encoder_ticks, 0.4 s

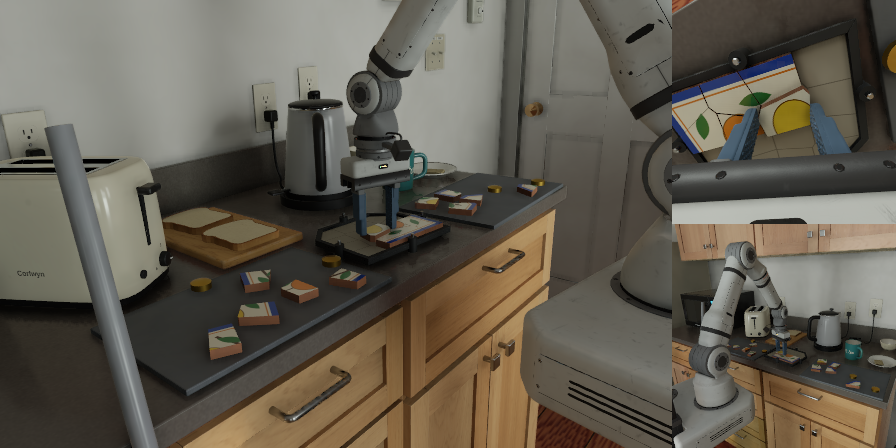R joints -12 26 117 0 37 22, 513 99 40, 0 0 -100, 17 99 0, 51. Torso joints 538. Base. Camera -167 722 351, 75 -59 -32, -63 -78 -4
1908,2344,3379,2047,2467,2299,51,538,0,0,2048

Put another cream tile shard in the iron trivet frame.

1908,2348,3380,2047,2462,2298,45,538,0,0,2048
